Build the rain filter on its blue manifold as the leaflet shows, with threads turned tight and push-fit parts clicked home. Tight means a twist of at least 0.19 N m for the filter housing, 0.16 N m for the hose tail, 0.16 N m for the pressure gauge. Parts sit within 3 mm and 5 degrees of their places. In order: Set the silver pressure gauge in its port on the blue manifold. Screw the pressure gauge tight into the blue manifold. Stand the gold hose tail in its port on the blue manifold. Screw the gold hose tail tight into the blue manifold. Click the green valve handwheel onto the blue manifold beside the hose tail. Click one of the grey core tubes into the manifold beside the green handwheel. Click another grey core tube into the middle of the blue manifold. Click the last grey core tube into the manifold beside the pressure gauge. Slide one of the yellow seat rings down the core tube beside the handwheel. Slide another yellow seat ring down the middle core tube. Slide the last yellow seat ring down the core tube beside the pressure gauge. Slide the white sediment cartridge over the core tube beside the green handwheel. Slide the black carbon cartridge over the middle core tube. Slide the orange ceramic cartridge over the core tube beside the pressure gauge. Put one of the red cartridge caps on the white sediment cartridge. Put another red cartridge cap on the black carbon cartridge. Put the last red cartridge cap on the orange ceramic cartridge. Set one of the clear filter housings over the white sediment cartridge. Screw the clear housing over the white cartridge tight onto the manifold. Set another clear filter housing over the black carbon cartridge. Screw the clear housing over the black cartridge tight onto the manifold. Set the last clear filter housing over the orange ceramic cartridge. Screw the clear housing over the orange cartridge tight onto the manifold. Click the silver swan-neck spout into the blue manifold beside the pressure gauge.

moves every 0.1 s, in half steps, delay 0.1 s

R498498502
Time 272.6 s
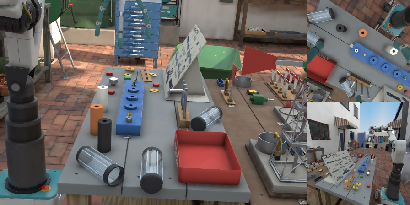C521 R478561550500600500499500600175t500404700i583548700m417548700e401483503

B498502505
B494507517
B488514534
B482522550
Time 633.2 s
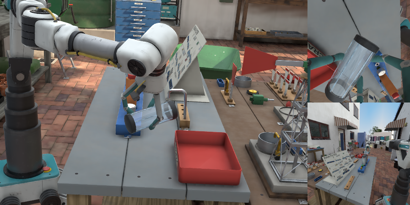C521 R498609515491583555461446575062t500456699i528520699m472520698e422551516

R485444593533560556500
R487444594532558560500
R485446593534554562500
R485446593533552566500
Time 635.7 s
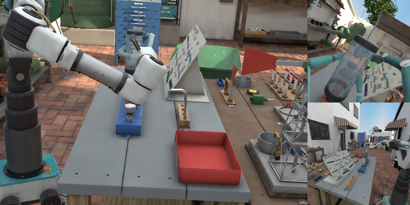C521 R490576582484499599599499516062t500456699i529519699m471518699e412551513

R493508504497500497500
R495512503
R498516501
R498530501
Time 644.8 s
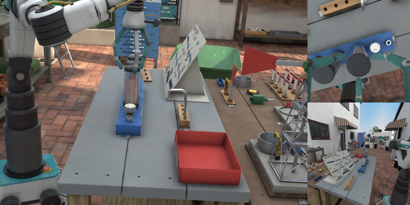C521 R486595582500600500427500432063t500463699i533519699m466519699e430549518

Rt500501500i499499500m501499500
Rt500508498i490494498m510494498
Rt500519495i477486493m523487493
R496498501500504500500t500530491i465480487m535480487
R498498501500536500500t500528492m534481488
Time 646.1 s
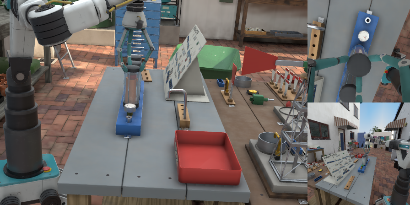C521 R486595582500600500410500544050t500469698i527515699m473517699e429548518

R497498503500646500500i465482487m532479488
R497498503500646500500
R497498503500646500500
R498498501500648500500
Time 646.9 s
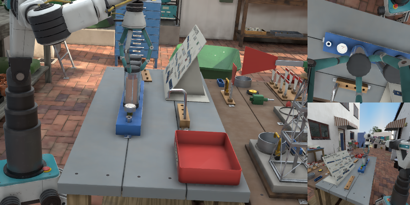C521 R486595582500600500539500592050t500469698i527516699m473516699e429547518

hold
hold
hold
Rt500516496i478489494m520487494
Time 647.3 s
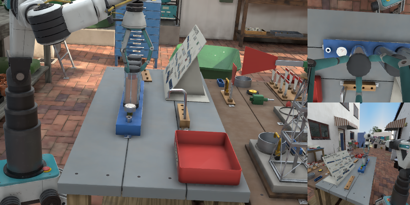C521 R486595582500600500546500589050t500469698i527516699m473516699e429547518

R498498501500496500500t500503499i496498499m503498499
Rt500499500i501500500m499500500
R498498501498488500500t500499500i501501500m499501500
R498496501498452500500t500499500i501501500m499501500
R498496501500410500500t500498500i502501500m498501500
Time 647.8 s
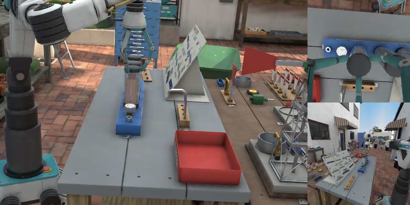C521 R486595582500600500540500592055t500466698i529517699m470517699e429547518

R498498501500376500500t500494500i506503500m495503500
R498498501500362500500t500494501
R498498501500356500500m496502501
R497498503500354500500
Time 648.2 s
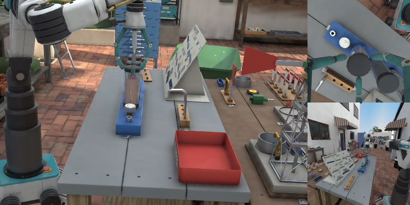C521 R486595582500600500472500596067t500460699i535520699m466520699e429547518

R498496501500354500500e497504497
R498496501500354500500
R498496501500354500500i500500501
R498496501500352498500
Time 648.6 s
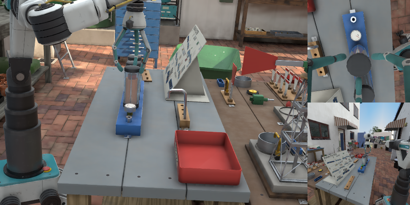C521 R486595582499600500412499547068t500460699i535520699m465520700e429548518

R498498501500352498500
R496498501500354498500
R496498501500354500500
R498498501500354500500
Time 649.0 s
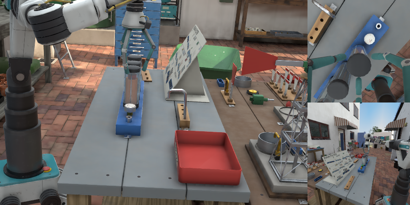C521 R486595582500600500405500469068t500460699i535520700m465520700e429547518

R498496501500354500500
R498496501500354500500e499504498
R498496501500354500500
R498498501500352500500
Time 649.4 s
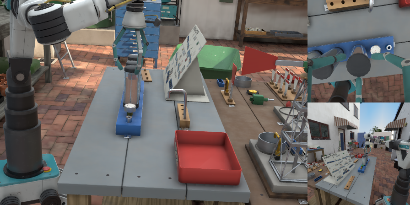C521 R486595582500600500455500411068t500460699i535520700m465520700e429548518

R498498501500352500500
R495498503500354500500
R495498503500354500500
R498496501500354500500
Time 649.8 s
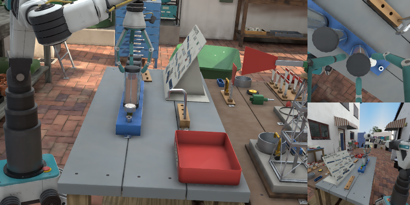C521 R486595582500600500533500405068t500460699i535520700m465520700e429548518

R498496501500354500500
R498496501500354500500
R498498501500354500500
R498498501500352500500
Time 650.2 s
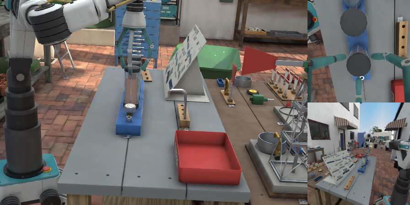C521 R486595582500600500590500457068t500460699i535520700m465520700e429547518

R498498501500352500500
R498498501500360500500
R498498501500398500500
R498496501500442500500
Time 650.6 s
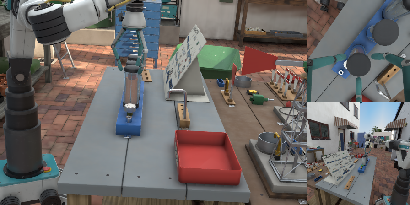C521 R486595582500600500595500530068t500460699i535520700m465520700e429547518

hold
hold
R498498501500498500500
hold
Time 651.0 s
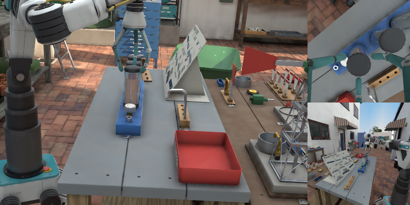C521 R486595582500600500592500540068t500460699i535520700m465520700e429547518

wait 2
R496496501500502500500t500505500i495497500m505497500
Rt500511500i490494500m510494500
R495496503500504500500t500504500i495497499m505497499
R497498503500512500500t500513497i484491496m516491496
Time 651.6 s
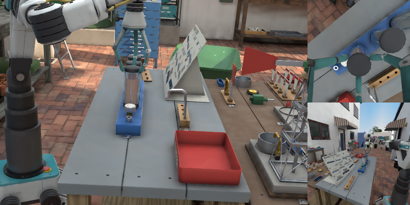C521 R486595582500600500592500539054t500467700i530517700m471517700e429547518

R497498503500548500500t500521494i472484490m527485491
R498498501500590500500t500527492i465480487m534480488
R498496501500624500500m533480488
R498498501500640500500i466482488
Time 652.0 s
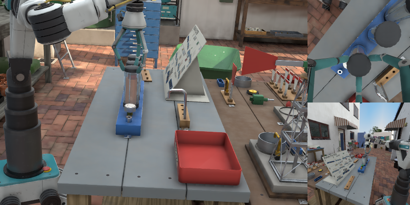C521 R486595582500600500600500503050t500469698i528515699m473516699e429547518

R498498501500646500500
R498498501500648500500
R498498501500648500500
R498498501500648500500
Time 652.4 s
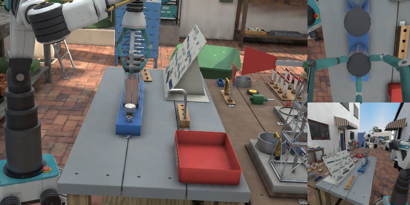C521 R486595582500600500572500431050t500469698i528515699m473516699e429547518

R498498501500648500500
R498498501500648500500
R498498501500648500500e499504498
R498498501500648500500i465483488m532479488
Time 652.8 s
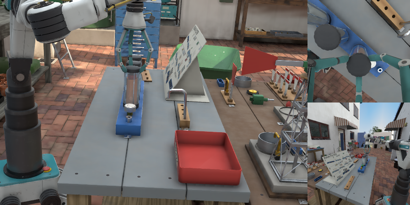C521 R486596582500600500501500400050t500469698i528515699m473516699e428546518

R498498501498648500500
R498498501498648500500
R498498501500648500500
R496498501500648500500
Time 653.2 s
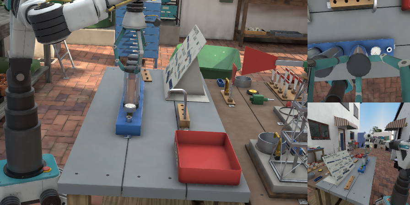C521 R486596582500600500428500430050t500469698i527516699m472516699e429547518

R496498501500648500500
R496498501500648500500m534480487
R498498501500648500500
R498498501500648500500
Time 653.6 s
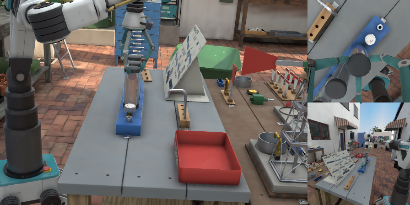C521 R486596582500600500400500503050t500469698i527516699m472516699e428546518

R497498503500648500500
R497498503500648500500
R497498503500648500500e500502500
R497498503500648500500
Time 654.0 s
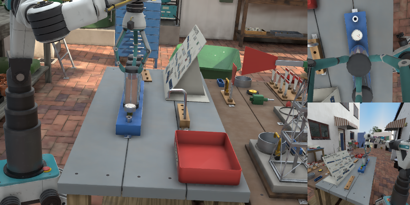C521 R486596582500600500433500574050t500469698i527516699m473516699e428546518

R497498503500648500500
R498498501500648500500
R498498501500648500500
R498498501500640500500
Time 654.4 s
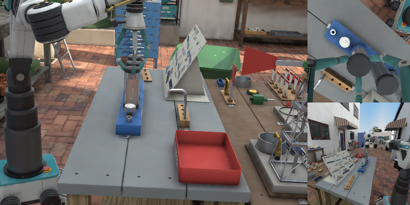C521 R486596582500600500506500600050t500469698i528516699m473516699e428546518

R498498501500604500500
hold
hold
R498496501500508500500
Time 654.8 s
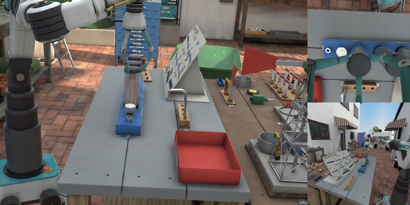C521 R486596582500600500549500587050t500469698i528516699m473516699e428546518

hold
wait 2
R498496501500498500500t500512497i482491495m517490495
Rt500499500i500500501m500500501
R498496501500496500500i501500500m499500500
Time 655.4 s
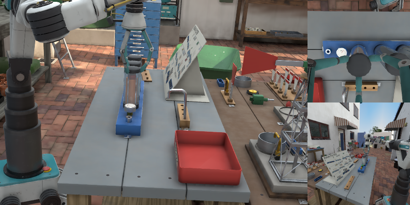C521 R486596582500600500550500587051t500469698i528516699m472516699e428546518

R498498501500488500500t500499500i501501500m499501500
R498498501500452500500t500499500i501501499m499501499
R498498501498410500500t500498500i502501500m498501500
R497498503498378500500t500493500i505502500m495503500
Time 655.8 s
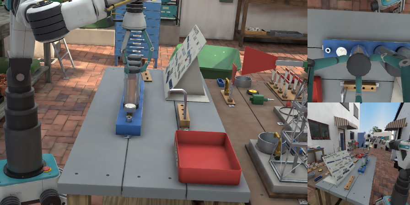C521 R486596582500600501538500592056t500466698i530518699m470517699e428546518

R497498503500362500500t500494501
R497496503500356500500e499504498
R498496501500354500500
R498496501500354500500i501501500
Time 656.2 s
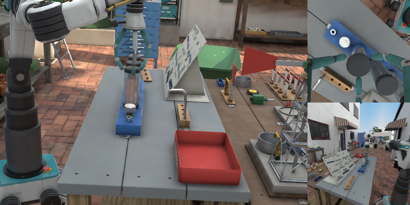C521 R486596582500600500467500594066t500460699i534519699m466520699e428546518

R498498501500354500500
R498498501500354500500
R498498501500352500500
R498496501500352498500
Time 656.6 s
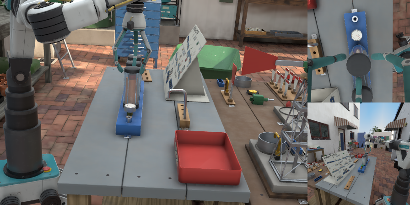C521 R486596582499600500409499542067t500460699i535520699m465520699e429546518

R498496501500352498500
R498496501500354498500
R498498501500354500500
R498498501500354500500e499506498
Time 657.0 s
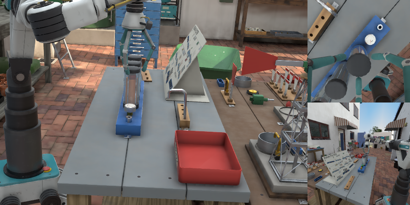C521 R486596582500600500407500464067t500460699i535520699m465520699e428546518

R498498501500354500500
R498496501500354500500
R498496501500354500500
R497498503500354500500
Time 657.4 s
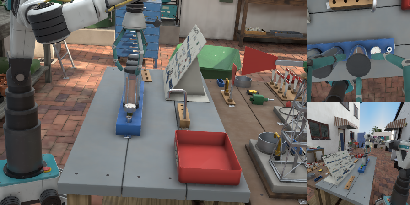C521 R486596582500600500460500408067t500460699i535520699m465520699e429547518

R498498501500354500500
R496498501500354500500
R496496501500352500500
R496496501500352500500
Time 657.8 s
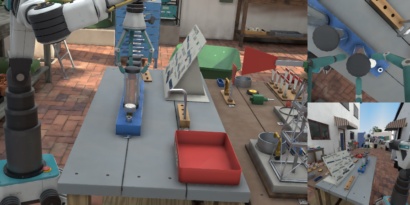C521 R486596582500600500537500407067t500460699i535520699m465520699e429547518

R498496501500352500500
R498498501500354500500
R498498501500354500500
R498498501500354500500
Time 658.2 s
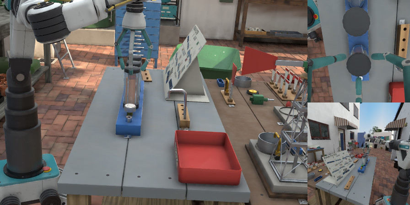C521 R486596582500600500593500462067t500460699i535520699m465520699e428546518

R497496503500360500500e497502497
R497496503500398500500
R497496503500440500500
R498498501
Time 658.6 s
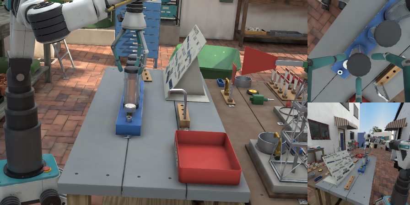C521 R486596582500600500595500530067t500460699i535520699m465520699e429547518

hold
hold
hold
R498498501500502500500t500505500i495497500m504498500
R498496501500504500500t500511500i491495500m509495500
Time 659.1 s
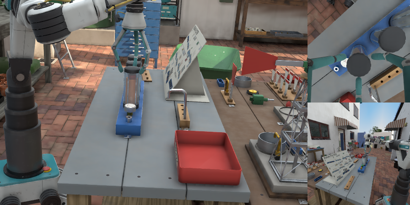C521 R486596582500600500593500536067t500460699i535520699m465520699e429547518

Rt500501500i499500500m501500500
R498496501500512500500t500508498i490495498m510494498
R498498501500548500500t500517495i478487494m521488494
R498498501500590500500t500529492i465480488m535480488
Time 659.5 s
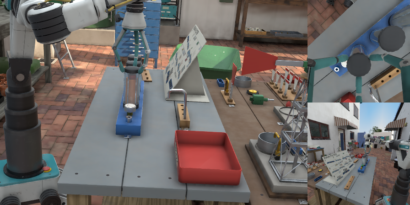C521 R486596582500600500595500532053t500467699i529517699m472517699e429547518

R498498501500624500500i466480488m533480488
R498498501500638500500
R498498501500644500500
R498498501500646500500i466481488e495500497
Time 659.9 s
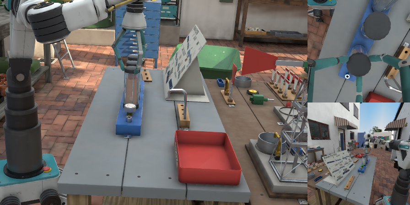C521 R486596582500600500595500470050t500469698i527516699m474516698e428546518

R497498503500646500500m532479488
R497498503500646500500
R498498501500646500500
R498498501500648500500
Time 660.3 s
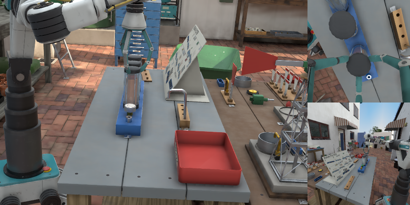C521 R486596582500600500546500411050t500469698i527516699m473516698e428547518

R498498501500648500500
R498498501498648500500
R498498501498646500500e499504498
R498498501500646500500
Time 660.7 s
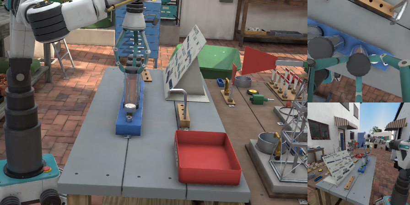C521 R486596582500600500468500405050t500469698i527516699m473516698e428546518

R498498501500646500500
R498498501500648500500
R498498501500648500500
R498498501500648500500
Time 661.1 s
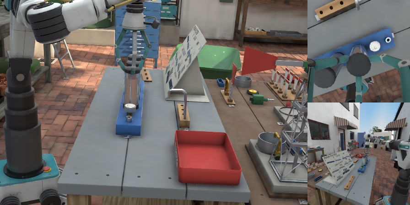C521 R486596582500600500410500456050t500469698i527516699m473516698e428547518

R498498501500646500500
R498498501500646500500
R498498501500646500500
R498498501500648500500
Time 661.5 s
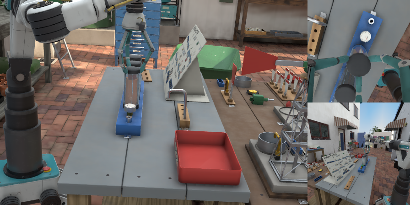C521 R486596582500600500406500534050t500469698i527516699m473516698e428546518

R498498501500648500500e500502500
R498498501500648500500
R498498501500646500500
R498498501500646500500
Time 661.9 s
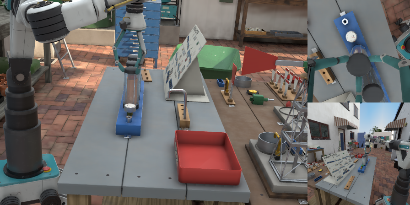C521 R486596582500600500459500591050t500469698i527516699m473516698e428546518

R498498501500646500500
R498498501500640500500
R498498501500604500500
hold
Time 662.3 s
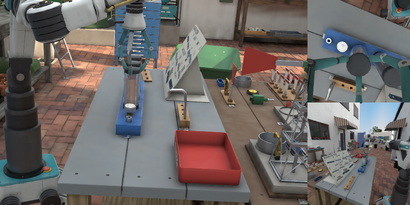C521 R486596582500600500534500594050t500469698i527516699m473516698e428546518

hold
hold
hold
hold
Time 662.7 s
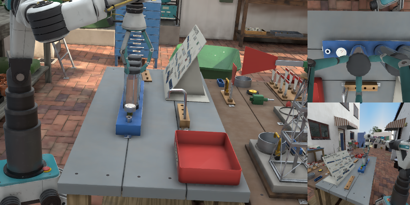C521 R486597582500600500550500587050t500468698i527516699m473516698e428546518

Rt500513497i483490495m517489495
R498498501500498500500t500499500i500500501m500500501
R498498501500496500500i501500500m499500500
R498498501500488500500t500499500i501501500m499501500
R498498501500450500500t500499500i501501499m499501499
R498498501500408500500t500498500i502501500m498501500
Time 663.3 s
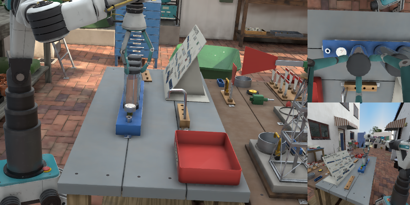C521 R486597582500600500544500590055t500466698i529518699m471517699e428546518

R498498501500372500500t500494500i506502500m495503500
R498498501500356500500t500493501m495503501
R498496501500350500500t500496501e499504498
R498496501500348500500
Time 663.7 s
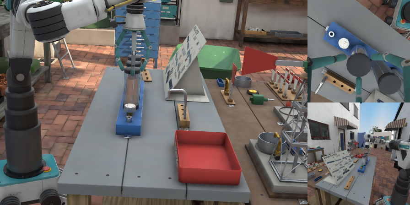C521 R486597582499600500473500596067t500459699i534520699m466520699e428546518

R497496503500346498500
R497498503500346498500
R495498503500346498500
R496498501500346500500
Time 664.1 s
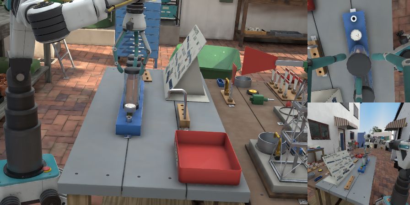C521 R486597582500600500411500545067t500460699i535520699m466520699e428546518

R498496501500346500500
R498496501500348500500
R498496501500348498500
R498498501500348498500e495504497
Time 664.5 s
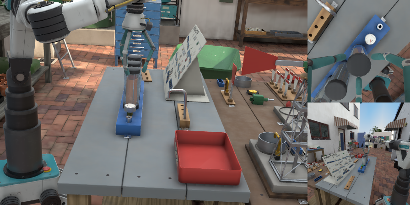C521 R486597582499600500407500464067t500460699i535520699m466520699e428546518

R498498501500346498500
R498498501500346500500
R498498501500346500500
R498496501500346500500
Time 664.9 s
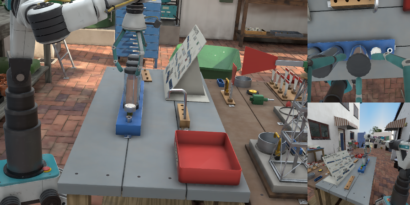C521 R486597582500600500464500407067t500460699i535520699m466520699e428547518

R498496501500348500500
R498496501500348500500
R498498501500348500500
R498498501500346500500
